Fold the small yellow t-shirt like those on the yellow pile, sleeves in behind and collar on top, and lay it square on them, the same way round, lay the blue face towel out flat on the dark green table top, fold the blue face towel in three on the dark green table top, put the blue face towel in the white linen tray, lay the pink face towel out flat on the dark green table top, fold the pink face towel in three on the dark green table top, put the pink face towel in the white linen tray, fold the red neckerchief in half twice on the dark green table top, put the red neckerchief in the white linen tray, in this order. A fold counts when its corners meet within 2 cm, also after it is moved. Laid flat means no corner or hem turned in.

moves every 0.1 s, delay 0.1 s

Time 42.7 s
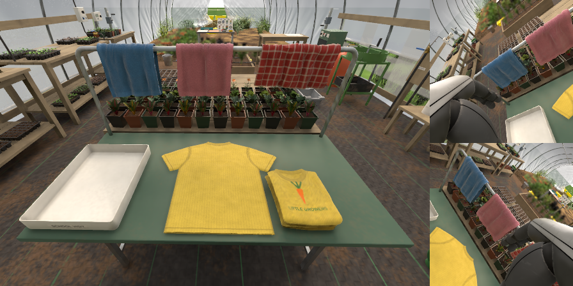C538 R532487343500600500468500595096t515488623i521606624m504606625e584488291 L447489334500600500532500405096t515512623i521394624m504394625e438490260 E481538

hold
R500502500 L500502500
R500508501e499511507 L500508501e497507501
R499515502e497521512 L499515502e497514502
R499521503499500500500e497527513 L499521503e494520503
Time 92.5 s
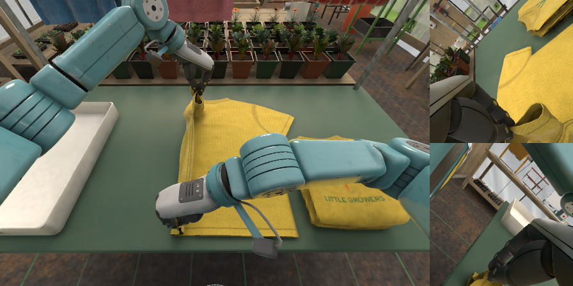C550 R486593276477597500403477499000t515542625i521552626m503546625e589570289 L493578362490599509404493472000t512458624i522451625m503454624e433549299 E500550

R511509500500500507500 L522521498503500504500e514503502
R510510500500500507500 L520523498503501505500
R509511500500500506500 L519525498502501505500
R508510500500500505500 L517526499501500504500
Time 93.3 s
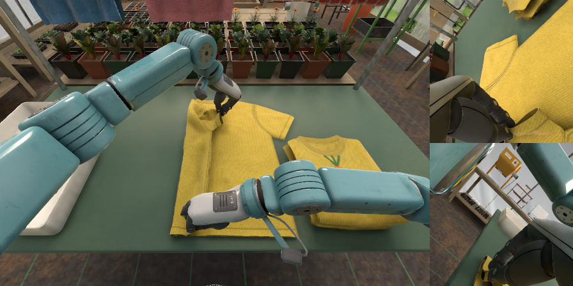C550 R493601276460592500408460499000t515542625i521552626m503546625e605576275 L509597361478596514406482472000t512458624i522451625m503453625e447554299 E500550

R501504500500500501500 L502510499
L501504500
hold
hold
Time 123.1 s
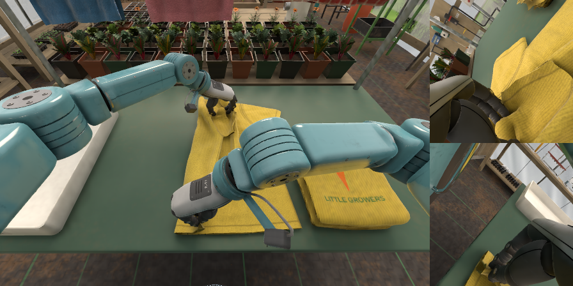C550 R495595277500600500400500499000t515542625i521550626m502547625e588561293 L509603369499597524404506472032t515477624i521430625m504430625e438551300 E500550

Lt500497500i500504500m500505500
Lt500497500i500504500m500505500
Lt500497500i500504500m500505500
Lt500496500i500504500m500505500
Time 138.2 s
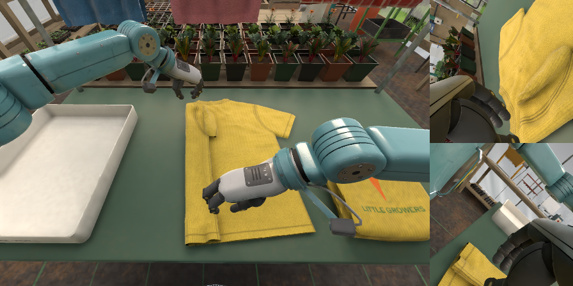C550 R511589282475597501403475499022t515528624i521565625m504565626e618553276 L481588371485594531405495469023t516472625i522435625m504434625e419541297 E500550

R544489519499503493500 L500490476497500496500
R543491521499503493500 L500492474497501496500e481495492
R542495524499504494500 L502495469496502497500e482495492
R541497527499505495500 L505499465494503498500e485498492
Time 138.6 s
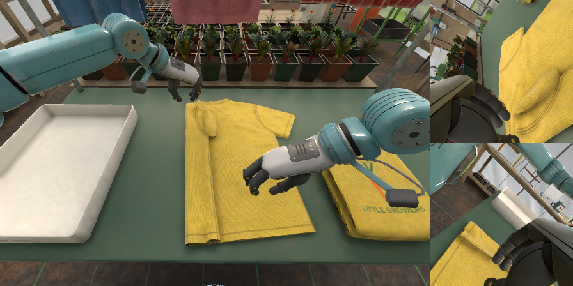C550 R530584290484599500401484504022t515528624i521565625m504565626e628546264 L482583361491596527404499470023t516472625i522435625m504434625e411539294 E500550

R538498530499506495500 L510501460493503498500e487499493
R535498532500506496500 L515500456494503498500
R531499532500505496500 L518500455495503499500
R529499533500505496500 L519500455495503499500
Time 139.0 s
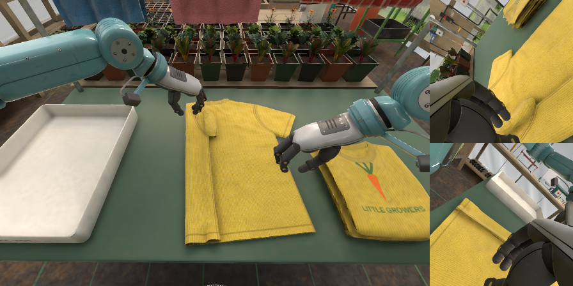C550 R547583302490600500401490512022t515528624i521565625m504565626e631544258 L486583343495598520403500474023t516472625i522435625m504434625e405538290 E500550

R526499533500505497500e497496506 L521500456495503499500
R524499533500505497500 L522500456495503498500
R521499533500505497500 L524500457495503498500
R519500534500505496500 L525501458495503498500e511496506
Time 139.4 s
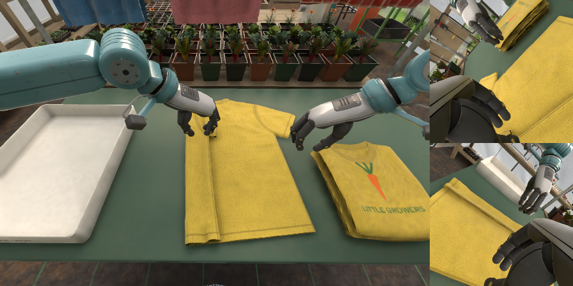C550 R559583316495600500402495519022t515528624i521565625m504565626e630543260 L495583324497599513402500478023t516472625i522435625m504434625e405538290 E500550

R516500536500505496500 L528500460494503499500
R512500537500506497500 L530500462495503499500
R509502537500506498500 L534501465496503499500
R507503537500505499500 L537502467497503499500
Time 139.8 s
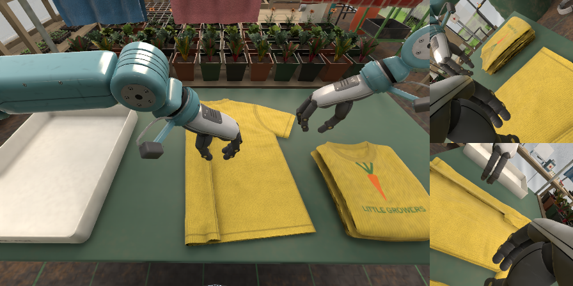C550 R566583331499600500404499526022t515528624i521565625m504565626e626543267 L507583306499600506402500483023t516472625i522435625m504434625e411536294 E500550

R506505536501505500500e484498520 L540504470498503500500
R505507535501505500500 L541505473498503500500
R505508534501505499500 L542506475498503500500
R503510532501505499500 L543508476499503499500
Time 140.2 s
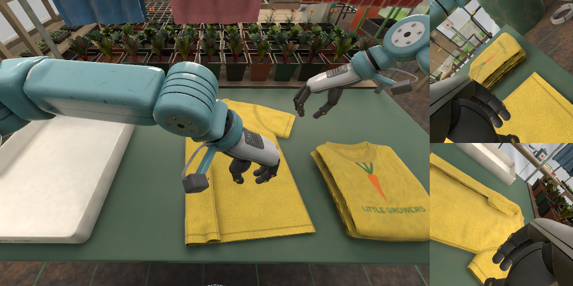C550 R569585347499600500406500533022t515528624i521565625m504565626e619543277 L523584293499600503401500487023t516472625i522435625m504434625e428537299 E500550

R502511530501505500500 L544510478499503499500e546504503
R502513527500506500500 L543512481498503500500e545505500
R501515522500505500500 L540515485e542508497
R499516517501503499500 L535518488
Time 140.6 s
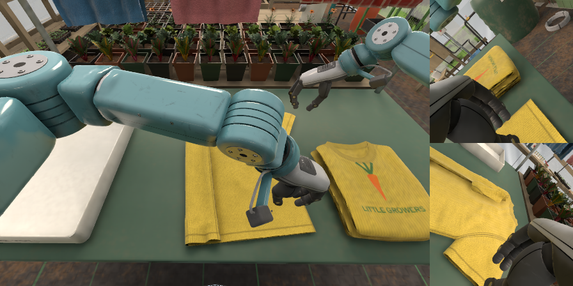C550 R570589360500600499409500541022t515528624i521565625m504565626e609545285 L542588283499600500400499491023t516472625i522435625m504434625e448539300 E500550

R498515511501502499500 L526518492
R498513506 L515515496e514516496
R499507503500501500500 L506509499e505513498
R499502501
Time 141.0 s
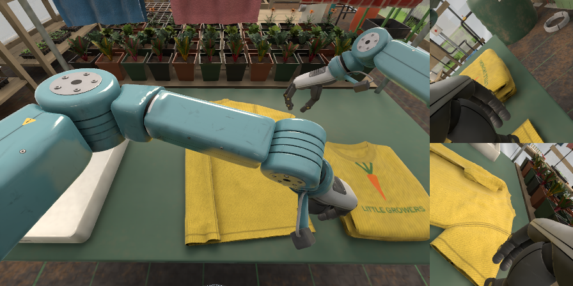C550 R570596365500600500410500544022t515528624i521565625m504565626e604547288 L553596280499600500400499492023t516472625i522435625m504434625e460544299 E500550

hold
hold
R500503500 L501503500
R500506500 L501506500e500512499
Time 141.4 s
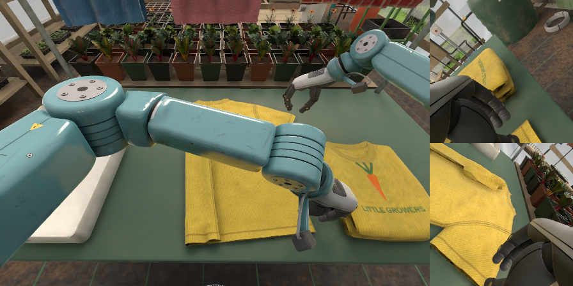C550 R569597366500600500410500544022t515528624i521565625m504565626e604547288 L554597280500600500400500492023t516472625i522435625m504434625e460546298 E500550

R500510500 L502509499500500499500e500517498
R500512501501500500500 L502511499e500517497
R500512501 L502512499
R500511501 L502511499
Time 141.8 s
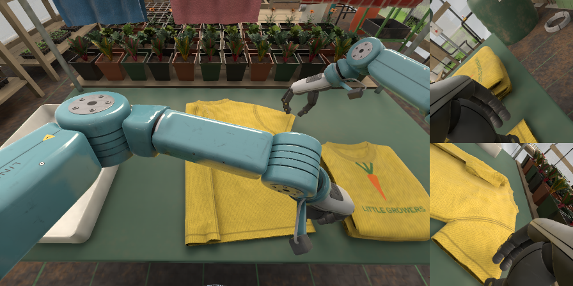C550 R569601366500600500410500544022t515528624i521565625m504565626e604549288 L555601279500600500400500492023t516472625i522435625m504434625e460552298 E500550

R500509500 L501508499e501509498
R500506500 L501506499e500510498
Le500507498
hold
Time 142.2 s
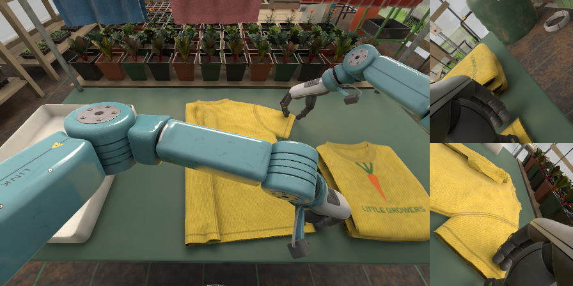C550 R570604366500600500410500544022t515528624i521565625m504565626e603551288 L555604279500600500400500492023t516472625i522435625m504434625e461556297 E500550

hold
hold
R500501500
R500502500 L500502500
R500503500 L500504500
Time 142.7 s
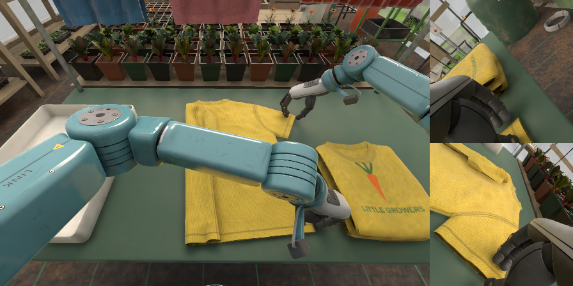C550 R569605366500600501410500544022t515528624i521565625m504565626e603551288 L555604279500600500400500492023t516472625i522435625m504434625e461556296 E500550

R500504500 L500505500
R500505500 L500504500
R500504500 L500503500
R500504500 L500504500t499499499
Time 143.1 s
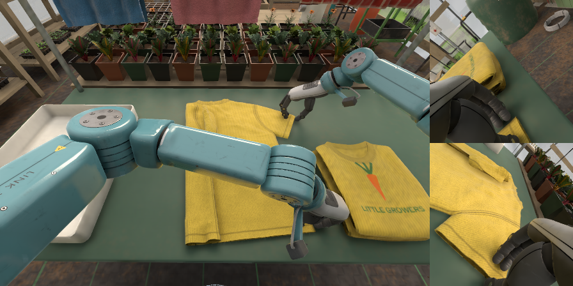C550 R569606366500600501410500544021t515528624i521565625m504565625e603552288 L556606279501600500400501492023t515472625i522435625m504434625e461557296 E500550

L500503501
hold
Ri500501501 Lt500499500
hold
Ri500502501m499502500
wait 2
Ri500503501m500501501
R500504500t500504500i500496500m500496500 Lt500496500i500503500m500505500
R499504501i500495500 L498502500
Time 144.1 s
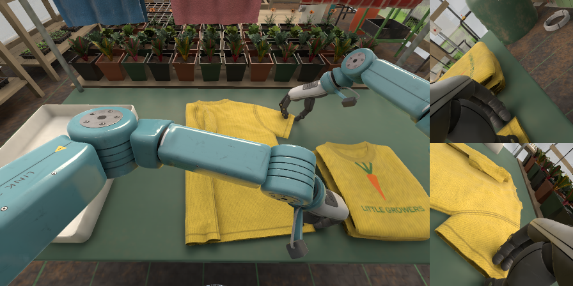C550 R569606366500600501410499544022t515528624i521564625m504566625e603552289 L556606279500600500400500492022t515472624i522435625m504434625e461557296 E500550

R499504501i500495500m500495500 Lt500496500i500503500m500505500
R499504501t500503500i500495500m501496500 L498503501t500496500i500504500m500505500
Rt500503500i500495500m500496500 L498503500t500496500m500505500
R499504500i500494500m500495500 L497502500t500496500i500504500m500505500
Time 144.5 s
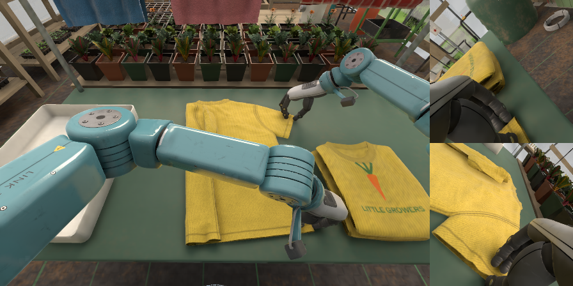C550 R569606367500600501410499544013t515532624i521559626m504560625e602552289 L555606279500600500400500492014t515469624i522439625m504440625e460557297 E500550

R499504501t500503500i500494499m500495500 Lt500496500i500504500m500505500
R499504501t500504500i500494499m500495500 L498503500t500496500i500504500m500505500
Ri500494499m500495500 L498503500t500496500i500504500m500505500
Rt500504500m500495500 Lt500496500i500504500m500506500
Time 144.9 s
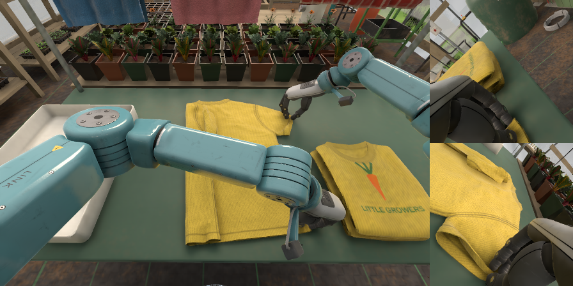C550 R568606367500600501410499544003t515535624i521553625m504555625e601552289 L554606279500600500400500492005t515464624i522443625m504447626e459558297 E500550

Rt500504500i500496499m500495500 Lt500496500i500504500m500506500
R501504500t500505500i500496499m500495500 L500503501t500494500i500505500
Rt500506500i500499500 Lt500499500i499506500
Rt500503499m500499500 L499503501t500499499i499507498m500503498
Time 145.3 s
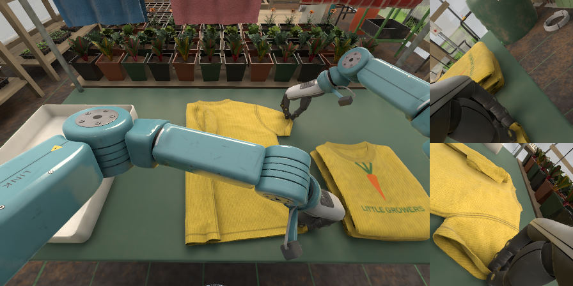C550 R567606367500600501410499544000t515537625i521551625m504549625e601552290 L554606279501600500400501492000t515463625i522446626m504451627e459558297 E500550

Rt501516494i499490496m501495497 L499503501t501489496m500505497
Rt503528488i498482492m501491495 Lt502475491i499512494m501508495
R501504499t504535483i497477488m501489494 Lt504464485i498518491m502512493
Rt505531484 Lt504461482i497520489m502513492
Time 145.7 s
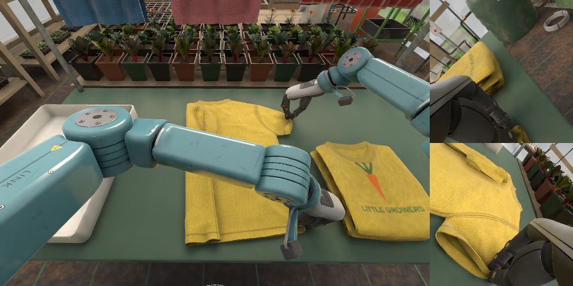C550 R567606367500600501410499544000t514541624i522550626m504545624e601552290 L554606279501600500400501492000t515465625i521451625m503451626e459558297 E500550

Rt505526486 Lt504462482i497520489m502513493
Lm502509495
hold
Ri497480490 Lm501510494
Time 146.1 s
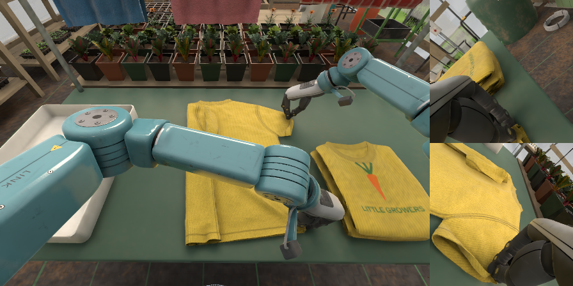C550 R568606367500600501410500544000t513547622i521548625m505545624e601552289 L553606279501600500400501492000t516462625i522448626m504454625e459557297 E500550

hold
L500502500
R500497499 L500500500500500499500
R499490499501500499500 L499498500
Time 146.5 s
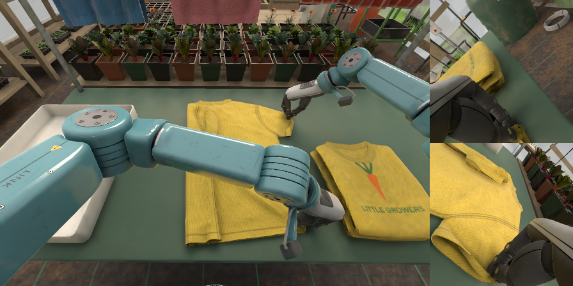C550 R568606367500600501410500544000t514546622i522547625m505545624e601552289 L553606279501600500400501492000t516462625i521448626m505454625e459558297 E500550

R497482500502500498500 L498494500499501498500
R494476500502500498500 L497491500499501496500
R491474499502500498500 L497491500499501496500
R490475499502500498500 L496492499499501497500
